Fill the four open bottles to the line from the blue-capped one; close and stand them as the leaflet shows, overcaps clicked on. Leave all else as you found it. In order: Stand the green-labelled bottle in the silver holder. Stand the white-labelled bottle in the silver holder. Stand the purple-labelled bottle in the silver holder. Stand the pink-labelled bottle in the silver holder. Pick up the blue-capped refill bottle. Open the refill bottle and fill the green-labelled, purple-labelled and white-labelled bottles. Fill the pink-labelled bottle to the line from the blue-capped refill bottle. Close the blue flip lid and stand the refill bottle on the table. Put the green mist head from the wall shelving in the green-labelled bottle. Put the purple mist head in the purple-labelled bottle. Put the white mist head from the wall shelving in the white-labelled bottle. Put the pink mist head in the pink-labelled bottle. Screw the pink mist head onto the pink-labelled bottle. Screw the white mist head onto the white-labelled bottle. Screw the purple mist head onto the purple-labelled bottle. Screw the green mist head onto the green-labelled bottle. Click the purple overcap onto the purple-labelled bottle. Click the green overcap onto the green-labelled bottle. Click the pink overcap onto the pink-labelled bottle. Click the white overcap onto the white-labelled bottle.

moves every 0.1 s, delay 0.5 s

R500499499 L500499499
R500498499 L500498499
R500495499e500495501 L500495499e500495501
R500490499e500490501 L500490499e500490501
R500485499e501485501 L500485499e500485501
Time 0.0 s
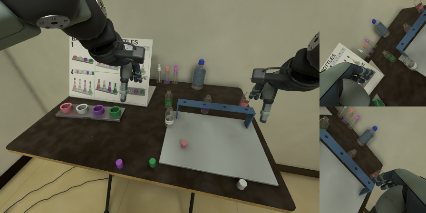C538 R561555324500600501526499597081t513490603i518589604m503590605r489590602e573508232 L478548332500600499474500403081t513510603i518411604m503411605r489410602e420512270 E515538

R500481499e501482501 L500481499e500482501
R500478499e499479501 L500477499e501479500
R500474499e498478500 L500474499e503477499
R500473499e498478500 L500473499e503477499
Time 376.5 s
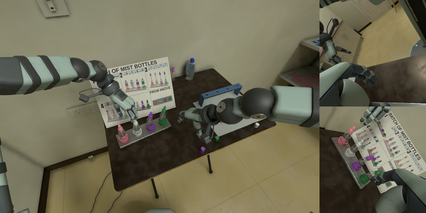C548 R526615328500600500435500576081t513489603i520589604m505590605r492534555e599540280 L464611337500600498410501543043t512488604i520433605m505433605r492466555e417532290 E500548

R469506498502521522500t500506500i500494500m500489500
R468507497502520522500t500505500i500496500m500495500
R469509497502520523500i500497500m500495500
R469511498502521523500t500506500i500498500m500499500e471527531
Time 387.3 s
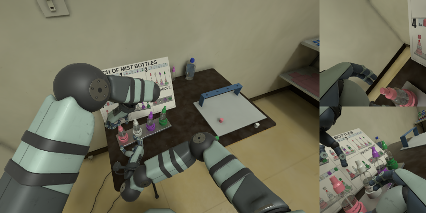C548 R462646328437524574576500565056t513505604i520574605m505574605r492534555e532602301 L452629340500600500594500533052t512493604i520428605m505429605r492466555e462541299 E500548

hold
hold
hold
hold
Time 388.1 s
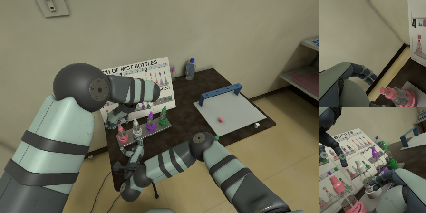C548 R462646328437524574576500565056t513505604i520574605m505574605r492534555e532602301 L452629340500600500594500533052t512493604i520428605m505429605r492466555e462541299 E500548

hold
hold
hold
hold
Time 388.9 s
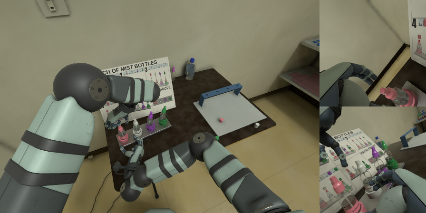C548 R462646328437524574576500565056t513505604i520574605m505574605r492534555e532602301 L452629340500600500594500533052t512493604i520428605m505429605r492466555e462541299 E500548

R483509525t500506500i500495500m500494500 L499511499t500493500i500506500m500506500
R480510528t500510500i500492500m500491500 L498513500t500490500i500509500m500509500
R483508524t500511500i500490500m500489500 L499512500t500489500i500511500m500511500
R486504518t500511500i500489500m500489500 L500510499t500489500i500511500m500511500
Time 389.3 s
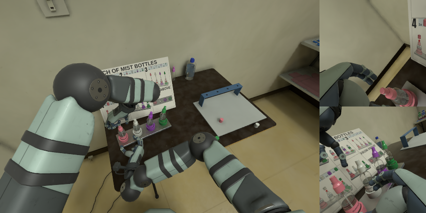C548 R462646328437524574576500565056t513505604i520574605m505574605r492534555e532602301 L452629340500600500594500533052t512493604i520428605m505429605r492466555e462541299 E500548

R490500511t500510500i500489500m500489500 L500508498t500490500i500511500m500511500
R495499506t499500500i500500499m500500499 L500506499t500499500i500501500m500502500
Rt500509498i499498499m500498498r500500499 L501505499t501491498i499505499m500505498r500500499
Rt501519494i499493498m500494497r500500497 L501503499t502483494i499509497m499508496r500500497
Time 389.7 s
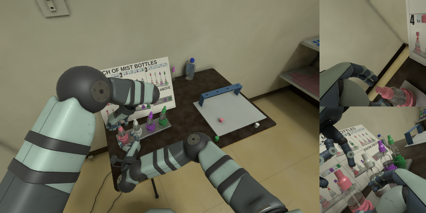C548 R455649338437524574576500565042t513512604i520567606m505567605r492534555e525601298 L452633340500600500594500533037t512485604i520436605m505436605r492466555e462545300 E500548

Rt502523493i499490498m500491497 L500501499t503477491i498513496m499512495
hold
Rt501523493i499486497m499487497r500500498 Li499508498m500506499r500500498
Rr500500498 Lt501494497i499508497m500504499r500500498
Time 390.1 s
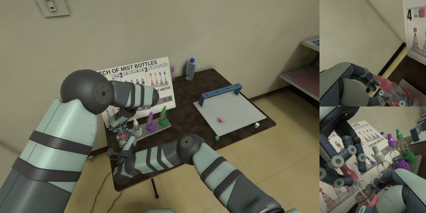C548 R452650342437524574576500565030t513517605i520560606m505559606r492534555e522601298 L452636340500600500594500533018t512476605i520445605m505446605r492466555e462546302 E500548

Rr500500498 Lt501493498i499509497m500504499r500500498
Lt499511505i501497501m501495503r500500504
Rt501524492r500500498 Lt499505503i500501500m500498502r500500503
Lt500502501r500499500
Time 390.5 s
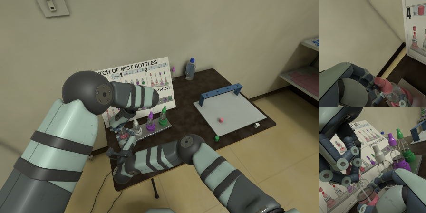C548 R452650342437524574576500565027t514520604i519561605m505560604r492534552e522601298 L452637340500600500594500533000t514458598i519452603m505455601r492466552e462547302 E500548

Lt500501501i500501500r500500498
Rt500524492r500501499 Lt500502501i500501500r500500498
Lt499504502m500499501r500500498
Lt499505502i501500500
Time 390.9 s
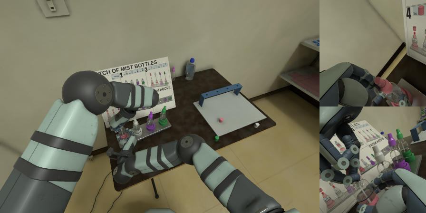C548 R452650342437524574576500565027t514520604i519560605m504559605r492534550e522601298 L452637340500600500594500533000t514460600i519451604m505455603r492466553e462547302 E500548

Rr499501499 Lt500507502i501498500m501496501r500499500
Lt500513502i501492501m501489501r500500503
Lt500517502i500488501m500485501r500501505
L500499499t500515501i500489501m500487501
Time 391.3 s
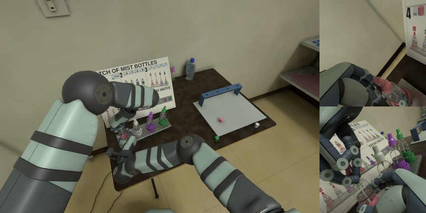C548 R452650342437524574576500565027t514520604i519560605m504559605r492534548e522601298 L452637340500600500594500533000t514462601i519450605m505454603r492466551e462547302 E500548

L500499499i500493500m500492500
hold
hold
hold
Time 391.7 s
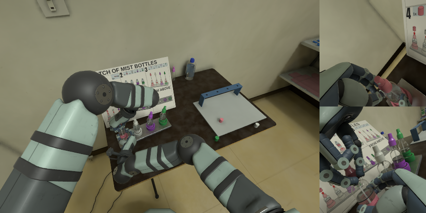C548 R452650342437524574576500565027t513519604i519560605m504559605r491536547e522601298 L452637340500600500594500533009t513470604i520447605m505450605r492465551e462547302 E500548

hold
hold
L500499499
hold
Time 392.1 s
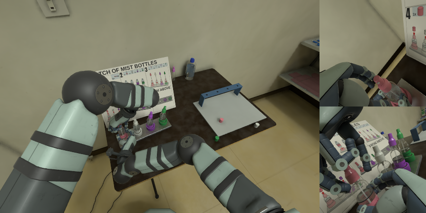C548 R452650342437524574576500565027t513519604i519559605m504558605r491536547e522601298 L452637340500600500594500533035t513484605i520436606m505437605r492467555e462547302 E500548

L500498499
hold
L500500499
L500503499
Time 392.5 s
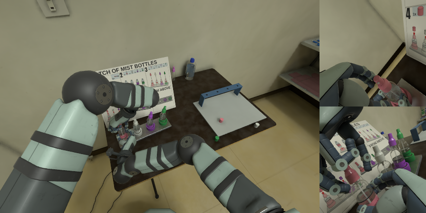C548 R452650342437524574576500565027t513519604i519559605m504558605r491536547e522601298 L452637340500600500594500533036t513485605i520436606m505436605r492467555e462547302 E500548

hold
L501501499
hold
hold
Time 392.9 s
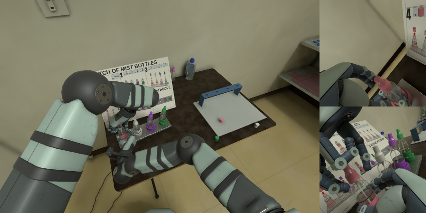C548 R452650342437524574576500565027t513519604i519559605m504558605r491536547e522601298 L452637340500600500594500533036t513485605i520436606m505436605r492467555e462547302 E500548

hold
hold
hold
hold
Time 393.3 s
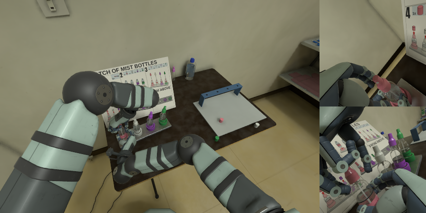C548 R452650342437524574576500565027t513519604i519559605m504558605r491536547e522601298 L452638340500600500594500533036t513485605i520436606m505436605r492467555e462547302 E500548

hold
hold
hold
hold
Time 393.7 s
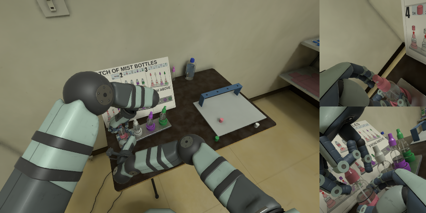C548 R452650342437524574576500565027t513519604i519559605m504558605r491536547e522601298 L452638340500600500594500533036t513485605i520436606m505436605r492467555e462548302 E500548

hold
hold
hold
hold
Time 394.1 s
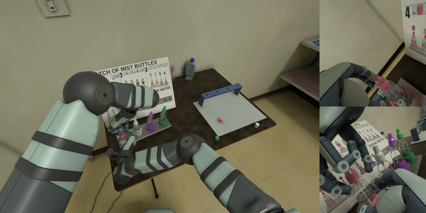C548 R452650342437524574576500565027t513519604i519559605m504558605r491536547e522601298 L452638340500600500594500533036t513485605i520436606m505436605r492467555e462548302 E500548

hold
hold
hold
hold
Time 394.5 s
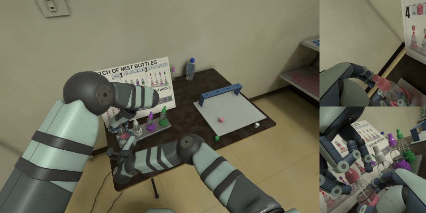C548 R452650342437524574576500565027t513519604i519559605m504558605r491536547e522601298 L452638340500600500594500533036t513485605i520436606m505436605r492467555e462547302 E500548

hold
hold
hold
L504507513
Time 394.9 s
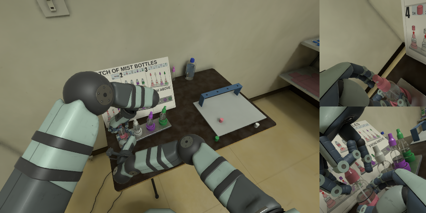C548 R452650342437524574576500565027t513519604i519559605m504558605r491536547e522601298 L452638340500600500594500533036t513485605i520436606m505436605r492467555e462547302 E500548

L508513525
L508510519
hold
Lm500508500
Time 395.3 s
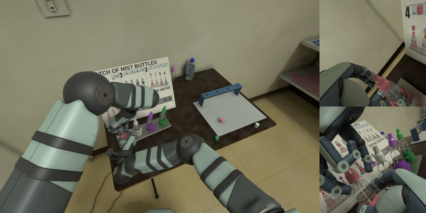C548 R452650342437524574576500565027t513519604i519559605m504558605r491536547e522601298 L452638340500600500594500533036t513485605i520436606m505436605r492467555e462547302 E500548

Lm500510499
Lm500511499
Lm500512499
Lm500513498
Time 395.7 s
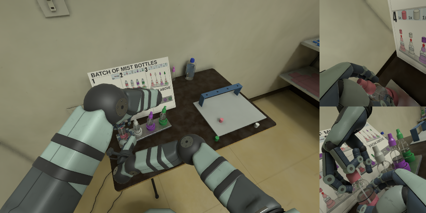C548 R452650342437524574576500565027t513519604i519560605m504558605r491536547e522601298 L453641347500600499594500533039t513485605i520436606m505430606r492467555e468556303 E500548

Rt499524492m501489495 Lt500497500i500503500m500504499
L502501499t500495500i500506500m500501499
Lt500495500
L501500499t500495500i500506500m500501500
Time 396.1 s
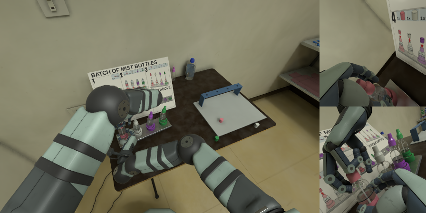C548 R452650343437524574576500565027t513519604i519560605m504558605r491536547e522601298 L454641347499600500594501533039t513485605i520436606m505430606r492467555e469557303 E500548

L500499498500500500500t500496500i500506500m500501500
Lt500496500i500506500m500501500
Lt500496500i500506500m500501500
Lt499496500i500506500
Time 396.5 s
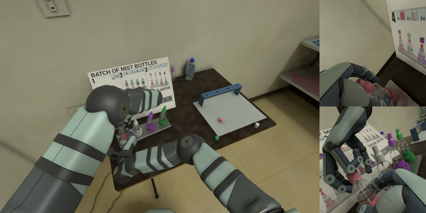C548 R452650343437524574576500565027t513519604i519560605m505559605r491536547e522601298 L454641347500600500594501533036t513483605i520439606m505429606r492467555e469557303 E500548

Lt499496500i499507500m500501500
Lt500496500i499507500
Lt500495500i499508499
Lt500495500i500507499
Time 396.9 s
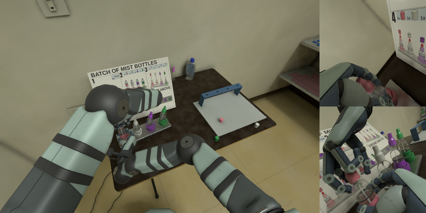C548 R452650342437524574576500565027t513519604i520560605m506559605r491536547e522601298 L454641347500600499594501533028t513477605i520446606m505428605r492467555e468556303 E500548

Lt500495500
Lt500495500
Lt500495500
Lt500497499i499504499m500502500
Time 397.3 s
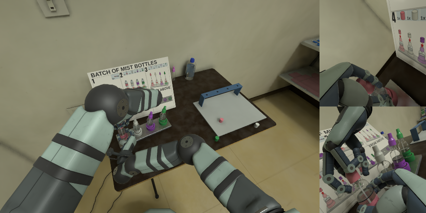C548 R452650342437524574576500565027t513519604i520560605m506559605r491536547e522601298 L454641347500600499594500533020t512473605i520452606m505428605r492467555e468556303 E500548

Lt501494497i498505498m500504499r500499499
Lr500499498
Lt501497499m500504500r500500498
Li499504499r500500498
